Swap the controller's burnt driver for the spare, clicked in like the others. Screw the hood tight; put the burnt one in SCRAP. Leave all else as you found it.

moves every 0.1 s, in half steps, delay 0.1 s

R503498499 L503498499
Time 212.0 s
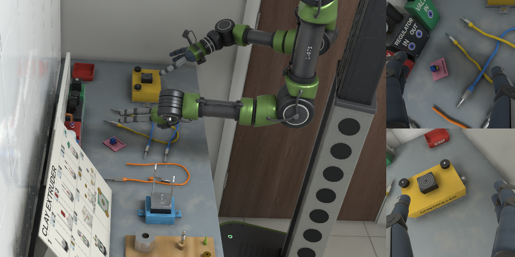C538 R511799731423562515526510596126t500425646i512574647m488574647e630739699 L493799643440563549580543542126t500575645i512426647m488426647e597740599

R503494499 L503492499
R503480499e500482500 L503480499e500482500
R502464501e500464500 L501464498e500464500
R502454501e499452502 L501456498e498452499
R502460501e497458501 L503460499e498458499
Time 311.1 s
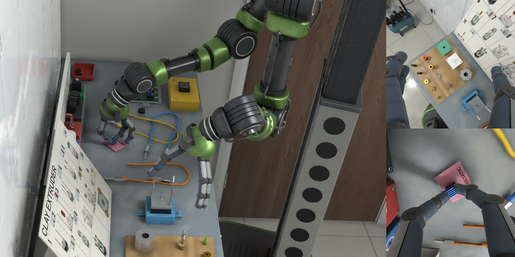C538 R471815637500600500594500533020t500491647i512513647m488544647e562741684 L518753520466583456420500561126t500575645i512426647m488426647e579753601

R504466502e500466500 L502464501e500466500
R502444501e500450500 L502444501e499450497
R502430501e502444501 L504430502e497442492
R502430501e502442501 L504430502e496442494
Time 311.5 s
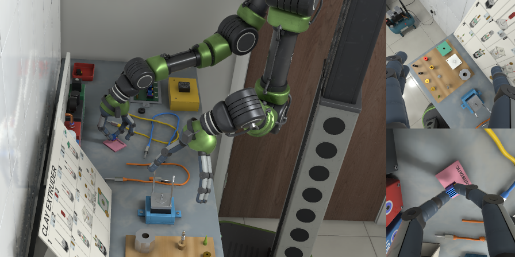C538 R471807637500600500594500533020t500491646i512513647m488544647e562735685 L518744520466583456420500561126t500575645i512426647m488426647e579747600

R502436501e500442500 L504434502e497442496
R502440501e500442500 L501440503e499442497
R502444501e498442499 L501444503e500442500
R501454503e496440498 L503454504e503442508
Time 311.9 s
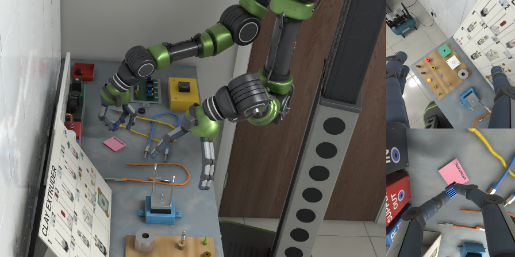C538 R471799637500600500594500533020t500491646i512513647m488544647e562726685 L518736520466583456420500561126t500575645i512426647m488426647e579739600

Re496456498 Le503458508
L504486502
R504494502
hold
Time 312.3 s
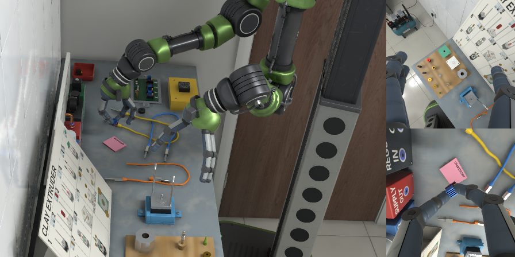C538 R471796637500600500594500533020t500491646i512513647m488544647e562721684 L518733520466583456420500561126t500575645i512426647m488426647e579734601

hold
hold
R504498506498502504500
R512498535494508513500
R521500571488514523500
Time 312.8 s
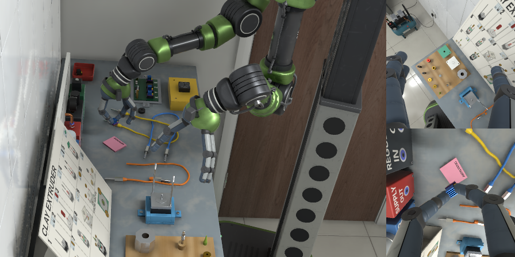C538 R471795638498600499595502532020t500491646i512513647m488544647e563722685 L518733520466583456420500561126t500575645i512426647m488426647e579734601

R534502606483522534500
R540500627480528541500
R543500638480532539500
R544498640485532530500
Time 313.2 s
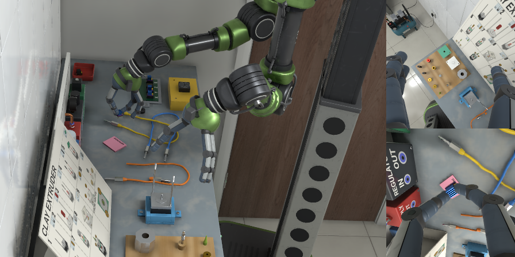C538 R476796655479597492596522518020t500491646i512513647m488544647e582731698 L518733520466583456420500561126t500575645i512426647m488426647e579734601

R542500639490532520500
R541500639496532509500
R538502639498534504500
R538500639499534502500
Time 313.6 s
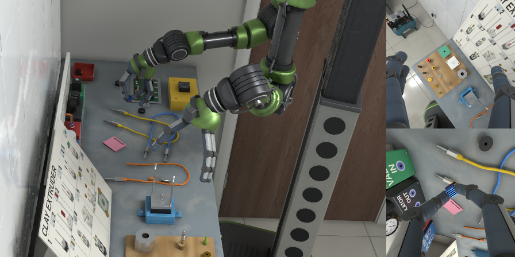C538 R482796676470595492595530501020t500491646i512513647m488544647e597733706 L518733520466583456420500561126t500575645i512426647m488426647e579734601

R540500640500534500500
R540500640500534500500
R540500640503534495500
R538502639503534486500
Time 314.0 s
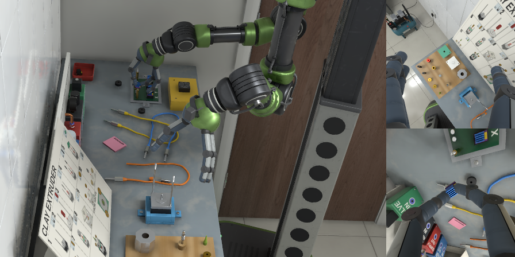C538 R488796701470595498594529481020t500491646i512513647m488544647e606733708 L518733520466583456420500561126t500575645i512426647m488426647e579734601

R536508639503534472500
R531518631501532462500
R524536608497530456500
R517554578497526456500
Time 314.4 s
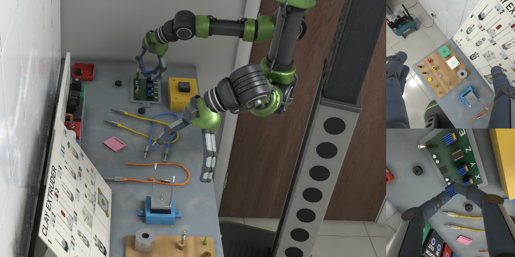C538 R493800720488599500593511465020t500491646i512513647m488544647e603734708 L518733520466583456420500561126t500575645i512426647m488426647e579734601

R511560546498518468500
R506558523
R504548509
R505538503499502497500
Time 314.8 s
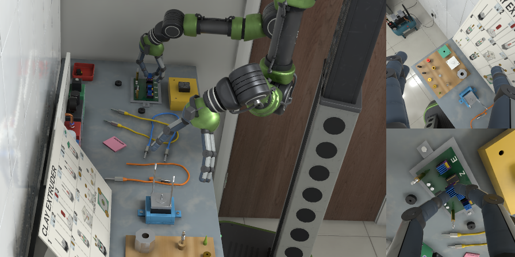C538 R494808724499600500592501460020t500491646i512513647m488544647e595733708 L518733520466583456420500561126t500575645i512426647m488426647e579734601

hold
R502512501
hold
hold
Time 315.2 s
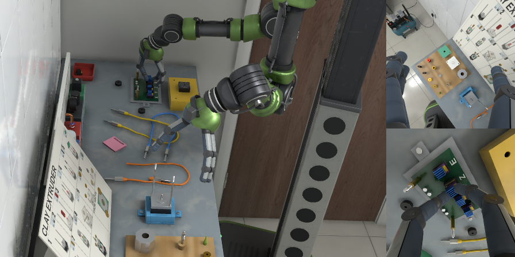C538 R494811724500600500591500459020t500491646i512513647m488544647e594733709 L518733520466583456420500561126t500575645i512426647m488426647e579734601

hold
hold
R501500498503504495500
R500500500504506491500
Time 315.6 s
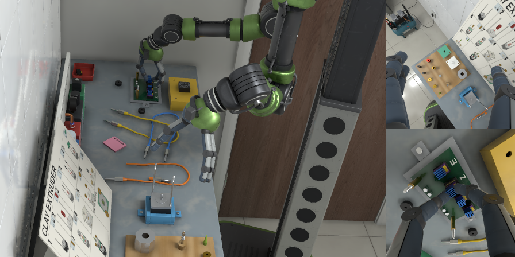C538 R494811724501600500591499459020t500491646i512513647m488544647e594733709 L518733520466583456420500561126t500575645i512426647m488426647e579734601

R498502499505506489500
hold
R500504500
R502506501501502498500
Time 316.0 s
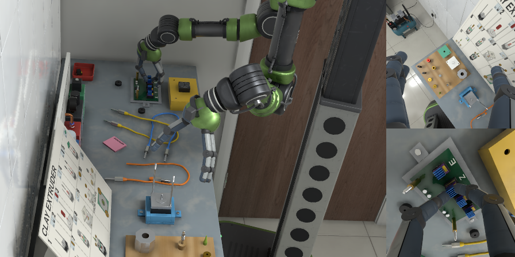C538 R494812724505600502590496457020t500491646i512513647m488544647e590733709 L518733520466583456420500561126t500575645i512426647m488426647e579734601

R502506501
R502506501
R502506501
R502506501
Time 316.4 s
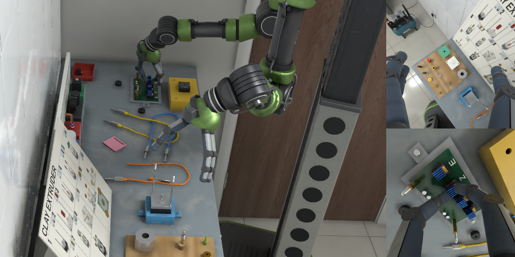C538 R494813724505600502590496456020t500491646i512513647m488544647e590733709 L518733520466583456420500561126t500575645i512426647m488426647e579734601

R502504501
R502502501
hold
hold
R502504501
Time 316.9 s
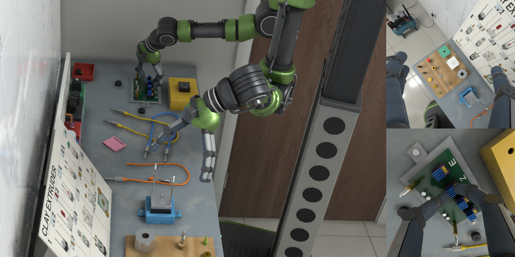C538 R494814724505600502590496456020t500491646i512513647m488544647e590733709 L518733520466583456420500561126t500575645i512426647m488426647e579734601

R502508501
R500512500
R500516500
R500520500
R500522500
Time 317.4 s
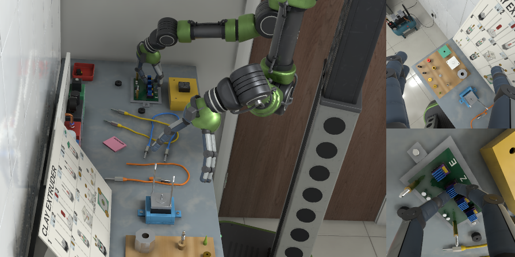C538 R494814724505600503590496456020t500492646i512514647m488544647e589732709 L518732520466583456420500561126t500575645i512426647m488426647e579733601

R500524500
R500526500
R500528500
hold
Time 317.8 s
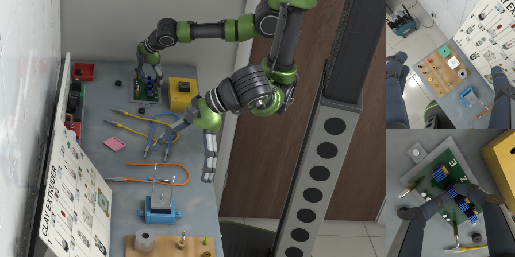C538 R494814724506600503590496456019t500493646i512515646m488544647e588732709 L519732520466583456421500561126t500575645i512426647m488426647e579733601

R502520501499500502500
R503512499
R504506500
R504498500
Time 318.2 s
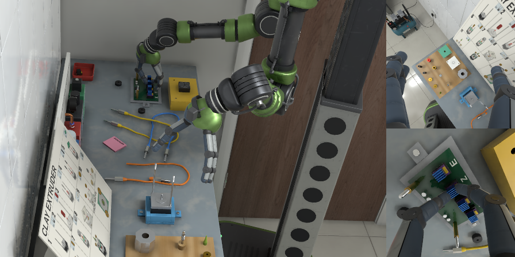C538 R494814724505600503590497456019t500493646i512515647m488544647e588732709 L519733520466583456420500561126t500575645i512426647m488426647e579734601

R504494500
R504492500
R503492499
hold
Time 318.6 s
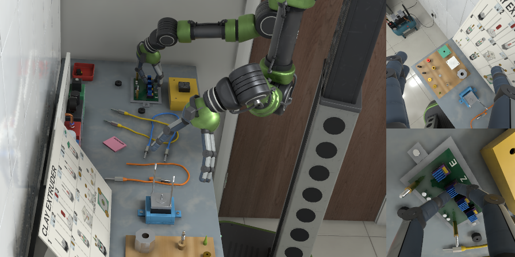C538 R494814724505600503590496456020t500492646i512514648m488544647e590733709 L518733520466583456420500561126t500575645i512426647m488426647e579734601

R503494499
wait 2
Rt500485500i500509500
Rt500477498i500513500
Rt500480496i500517499
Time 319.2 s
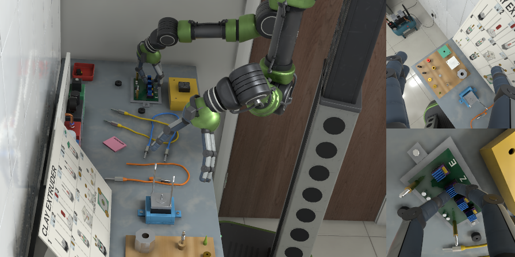C538 R494814724505600503590497456025t500487646i512515648m488544647e590733709 L518732520466583456420500561126t500575645i512426647m488426647e579734601

Rt500487499i500512500
Rt500502501i500500499
Rt500507502i500493500
Rt500508501
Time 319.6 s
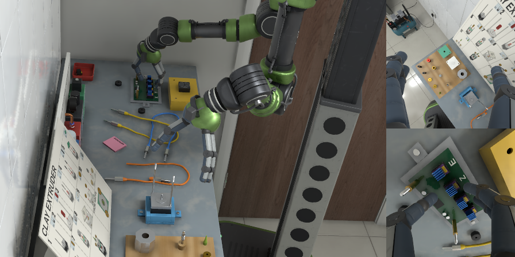C538 R494813724505600503590497456046t500472645i512527647m488544647e590733709 L518733520466583456420500561126t500575645i512426647m488426647e579734601

Ri500494500
hold
hold
hold
R502492501
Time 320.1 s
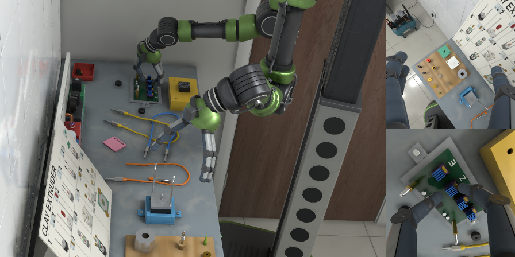C538 R494813724505600503590497456036t500479646i512520647m488544647e590733709 L518733520466583456420500561126t500575645i512426647m488426647e579734601

R502482501
R502468501
R504460500501504503500
R510460498501528516500
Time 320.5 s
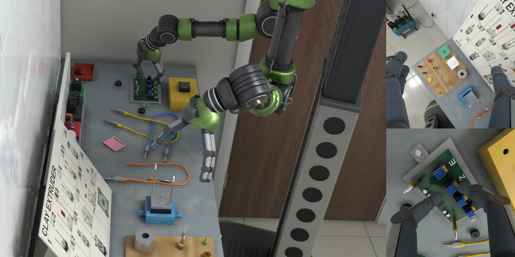C538 R494810724505600503590497456036t500479646i512520647m488544647e591733709 L518733520466583456420500561126t500575645i512426647m488426647e579734601

R518464495500558531500
R525468495497588547500
R528472494492610556500
R525472495484622555500
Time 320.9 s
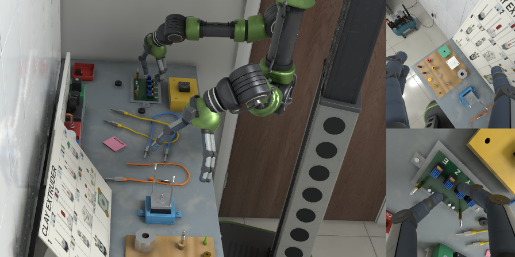C538 R497804723483599504559513421036t500479646i512520647m488544647e601734708 L518733520466583456420500561126t500575645i512426647m488426647e579734601

R522472495475628550500
R527476495468630538500
R535484493461630525500
R543492490455630514500
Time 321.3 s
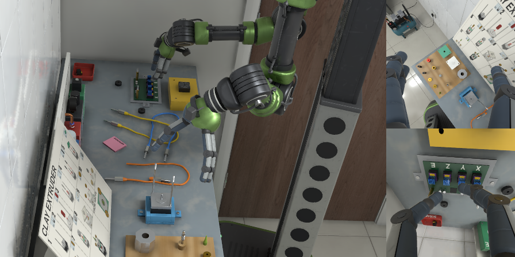C538 R501801722467594505502506400036t500479646i512520647m488544647e604734708 L518733520466583456420500561126t500575645i512426647m488426647e579734601

R546494487451630509500
R548496488448630505500
R551496487447628503500
R551498487447628503500
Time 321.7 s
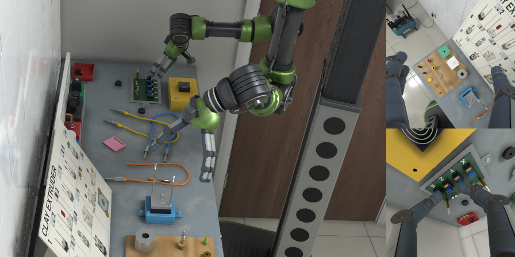C538 R507800720465594504438480424036t500479646i512520647m488544647e602734708 L518733520466583456420500561126t500575645i512426647m488426647e579734601

R551498487446628500500
R551498487446628500500
R551498487446626500500
R551498487447626498500
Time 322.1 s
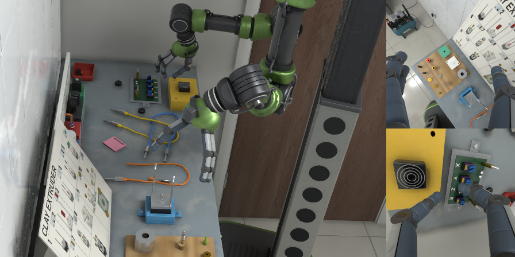C538 R515800718465594501407466487036t500479646i512520647m488544647e604734708 L518733520466583456420500561126t500575645i512426647m488426647e579734601

R551500487447628498500
R544500488448628497500
R538502490449628495500
R530504493452628494500
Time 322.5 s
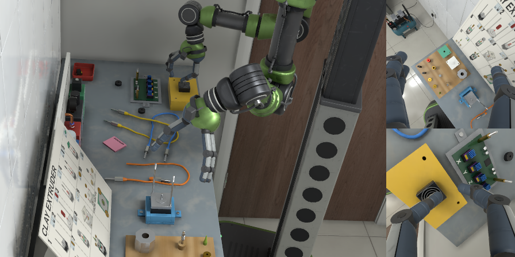C538 R522801716466594498427475564036t500479646i512520647m488544647e610733706 L518732520466583456420500561126t500575645i512426647m488426647e579734601

R528504494452628494500
R529506492455618496500
R529504492460604500500
R521504495470574501500
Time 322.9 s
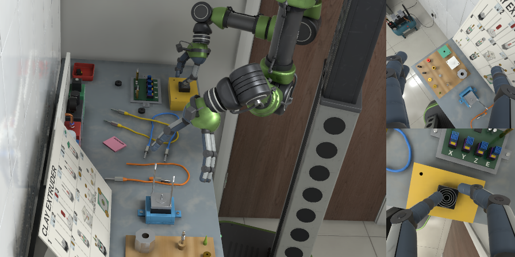C538 R526801715467594497473493596036t500479646i512520647m488544647e618732701 L518733520466583456420500561126t500575645i512426647m488426647e579734601

R513502497
hold
hold
R502500501
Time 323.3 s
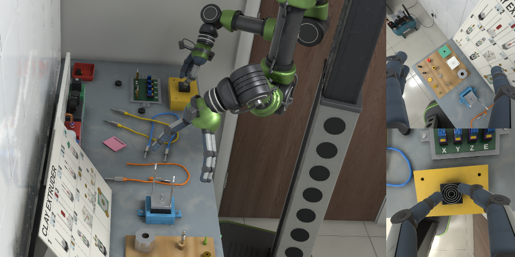C538 R527802714466594496491501600036t500479646i512520647m488544647e621731699 L518732520466583456420500561126t500575645i512426647m488426647e579734601

hold
Rt500491500i500509500m500485500
R503508499t500484500i500516500m500492500
R503520499502500501500
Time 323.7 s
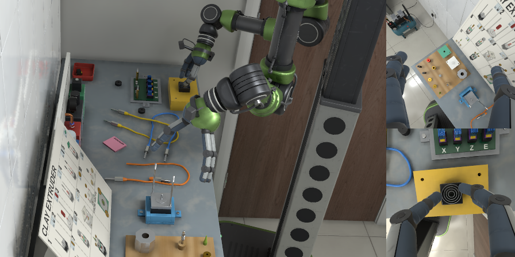C538 R527802714466594496491501600046t500469646i512529647m488535647e621731699 L518732520466583456420500561126t500575645i512426647m488426647e579734601

R503528499
R502532501
R502528501
R502522501
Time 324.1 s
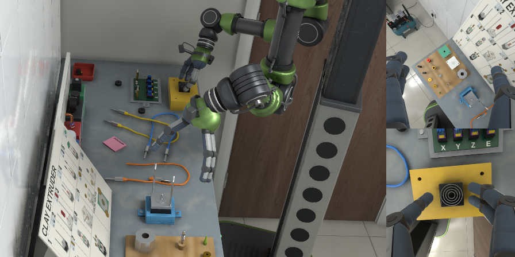C538 R527807714466594497491500600055t500463646i512535647m488536647e621731700 L518733520466583456420500561126t500575645i512426647m488426647e579734601

R502514501
hold
hold
hold
Rt500504500i500496500m500497500
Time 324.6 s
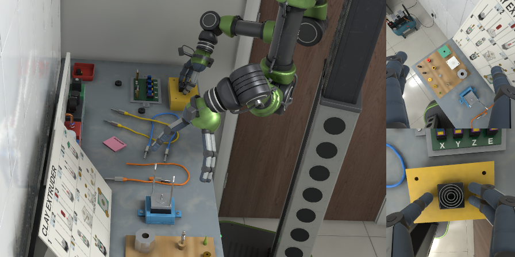C538 R527808714466594497491499600055t500463646i512535647m488536647e621731700 L518733520466583456420500561126t500575645i512426647m488426647e579734601

Rt500512500i500488500m500488500
Rt500512500
Rt500506499i500494499m500489500
Ri500498499m500495500
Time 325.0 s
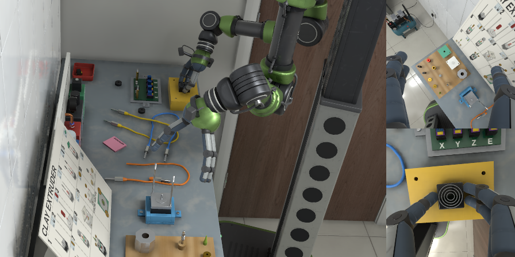C538 R527808714466594498491499600038t500472646i512527647m488527647e621731700 L518733520466583456420500561126t500575645i512426647m488426647e579734601

Rt500508498i500493498m500496499
Rt500527490i500479494m500483495
Rt500542478i500467487m500470488
R502500501t500546471i500462482m500465484
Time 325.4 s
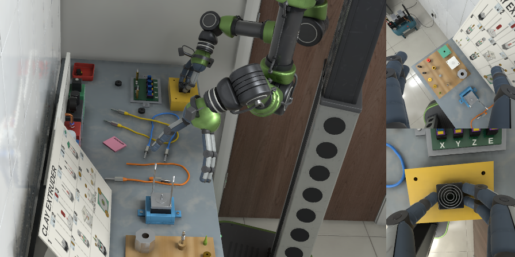C538 R527808714466594498491499600034t500474645i512525646m488525646e621731700 L518733520466583456420500561126t500575645i512426647m488426647e579734601

Rt500544473
Rt500542475i500463483m500466485
R502494501
R502484501
R502470501
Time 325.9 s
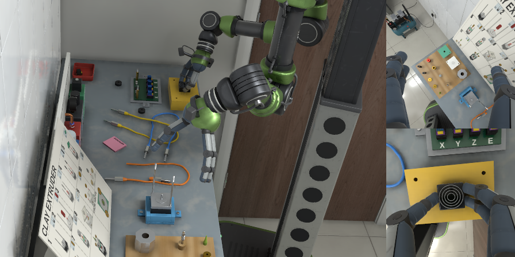C538 R527808714466594498491499600033t500476644i512525646m488526646e621731700 L518733520466583456420500561126t500575645i512426647m488426647e579734601

R502458501t500538479i500466485m500469487
R502442501t500533484i500470488m500473490
R500430500
R485420504t500537481i500466486m500470488
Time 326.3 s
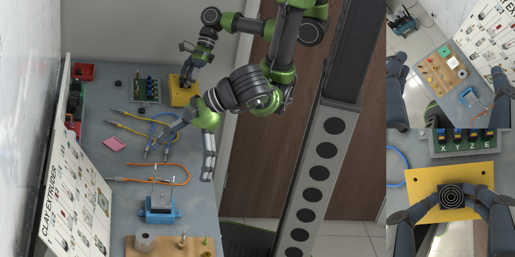C538 R527800714466594497491500600033t500475644i512525646m488526646e622731699 L518732520466583456420500561126t500575645i512426647m488426647e579734601

R465420507t500541476i500463483m500466485
R428434515t500543475i500461482m500464484
R396456520500502500500t500542475i500462482m500465484
R371476525
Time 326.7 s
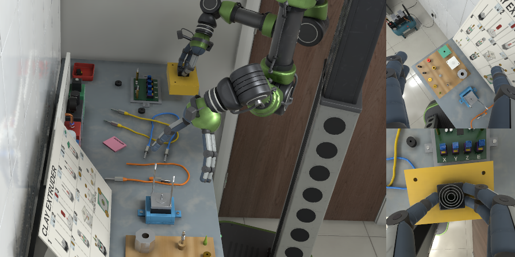C538 R521790715466594497491500600033t500476644i512525646m488526646e616732702 L518732520466583456420500561126t500575645i512426647m488426647e579734601

R361490527t500541476
R371500525
R391510522
R428526514
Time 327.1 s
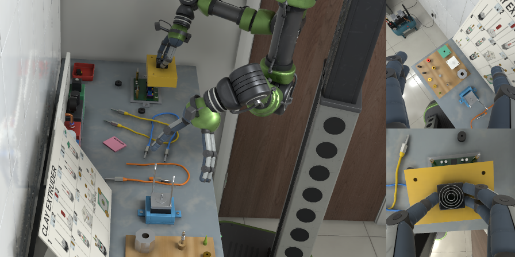C538 R498789720466594498492500600033t500476644i512525646m488526646e597733710 L518733521466583456420500561126t500575645i512426647m488426647e579734601

R462544508
R487552503
R499550502
R502540501
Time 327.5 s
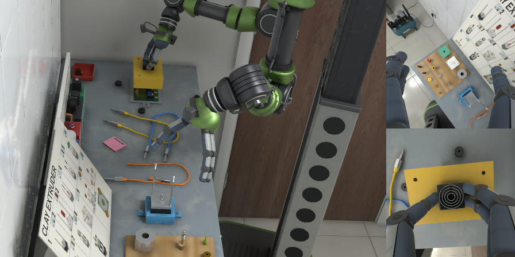C538 R493796721466594497492500600033t500476644i512525646m488526646e592733711 L518732520466583456420500561126t500575645i512426647m488426647e579734601

R502532501
R502520501
hold
hold
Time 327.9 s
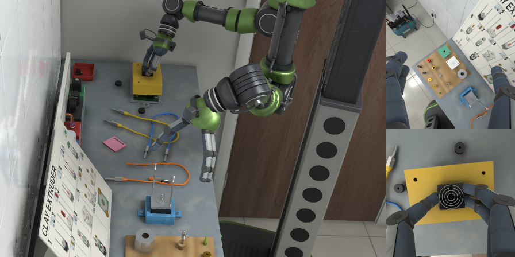C538 R493800721466594498492500600033t500476644i512525646m488526646e591733712 L518733520466583456420500561126t500575645i512426647m488426647e579734601

R503500499
hold
hold
R503502499504502502500
R503504499507502504500
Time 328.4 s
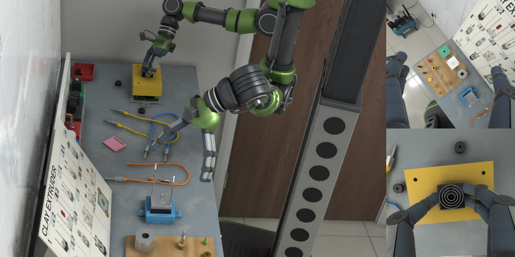C538 R493801721465594498493499600033t500476644i512525646m488526646e591733712 L518732520466583456420500561126t500575645i512426647m488426647e579734601

R504508497
R504510497505502503500
R503512499
R503516499
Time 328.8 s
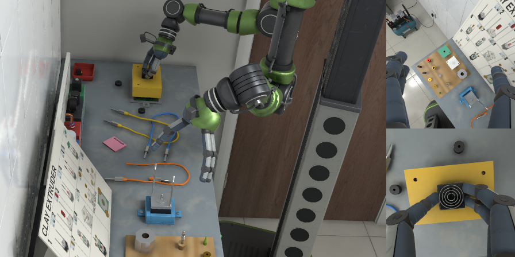C538 R494803721464593501494496600033t500476644i512525646m488526646e593733711 L518733520466583456420500561126t500575645i512426647m488426647e579734601

R502518501
R502518501
R502518501
R502516501
